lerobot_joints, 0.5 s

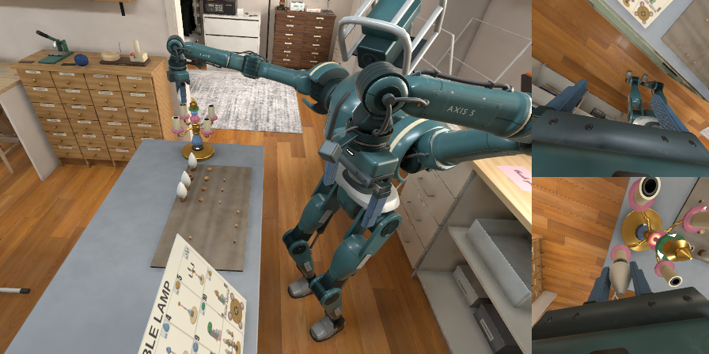R joints 90 58 -68 48 -105 106 160, 510 -561 233, 0 0 -100, -14 99 0, 33. L joints -8 129 28 100 132 -97 26, 369 348 402, 0 0 -100, 0 -100 0, 110. Torso joints 443. Base. Camera 688 653 763, -34 -71 -62, -92 40 5
{"right_j1.pos": 89.6, "right_j2.pos": 57.9, "right_j3.pos": -68.2, "right_j4.pos": 47.9, "right_j5.pos": -104.7, "right_j6.pos": 105.6, "right_j7.pos": 159.8, "right_grip.pos": 30, "left_j1.pos": -8.2, "left_j2.pos": 129.4, "left_j3.pos": 28.4, "left_j4.pos": 99.7, "left_j5.pos": 131.7, "left_j6.pos": -97.4, "left_j7.pos": 25.7, "left_grip.pos": 100, "t1.pos": 443.3, "forward.pos": 0.0, "left.pos": 0.0, "turn_left.pos": 0.0}

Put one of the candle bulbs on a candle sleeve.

{"right_j1.pos": 89.6, "right_j2.pos": 57.9, "right_j3.pos": -68.3, "right_j4.pos": 48.0, "right_j5.pos": -104.6, "right_j6.pos": 105.5, "right_j7.pos": 159.8, "right_grip.pos": 40, "left_j1.pos": -8.2, "left_j2.pos": 129.4, "left_j3.pos": 28.4, "left_j4.pos": 99.8, "left_j5.pos": 131.7, "left_j6.pos": -97.4, "left_j7.pos": 25.7, "left_grip.pos": 100, "t1.pos": 443.3, "forward.pos": 0.1, "left.pos": 0.1, "turn_left.pos": 0.0}
